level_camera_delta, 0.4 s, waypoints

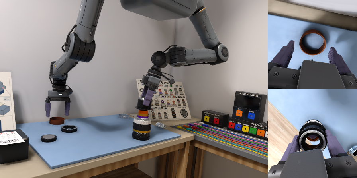R 64 148 974, -25 97 -4, -16 0 99, 66. L -376 272 1083, 0 100 0, 74 0 67, 89. Base. Camera 334, 1 10 100, 100 -9 0

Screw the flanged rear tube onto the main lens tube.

R499527499500500500486 L500500500500500500500
